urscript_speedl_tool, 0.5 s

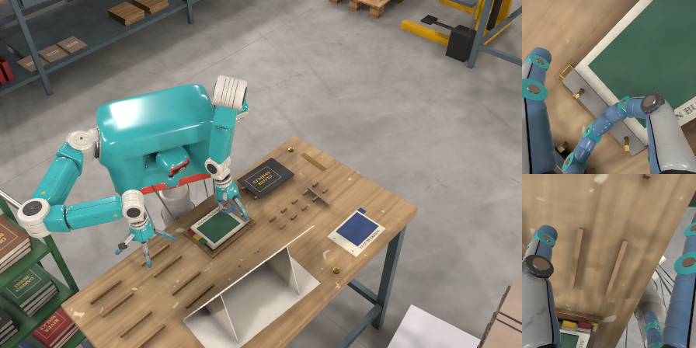R -439 1400 1071, 0 100 -1, -27 1 96, 126, tips 0 -73 123, 95 0 110, 0 72 124, -96 0 109. L -164 1443 1260, 16 97 -16, -69 -1 -73, 0, tips 0 6 110, 77 0 121, 0 -4 110, -78 0 121. Base. Camera 1494, -3 71 71, 100 4 0

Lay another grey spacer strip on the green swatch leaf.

speedl(in_tool([0.000, 0.001, -0.001, 0.01, 0.01, 0.00]), a=5) # right
rq_move(0) # right
set_thumb([0.000, 0.000, 0.000]) # right
set_index([0.000, 0.000, 0.000]) # right
set_middle([0.000, 0.000, 0.000]) # right
set_ring([0.000, 0.000, 0.000]) # right
speedl(in_tool([0.002, -0.010, 0.001, 0.05, 0.05, 0.00]), a=5) # left
rq_move(254) # left
set_thumb([0.000, 0.000, 0.000]) # left
set_index([0.000, 0.000, 0.000]) # left
set_middle([0.000, 0.000, 0.000]) # left
set_ring([0.000, 0.000, 0.000]) # left
set_base([0.000, 0.000, 0.000])
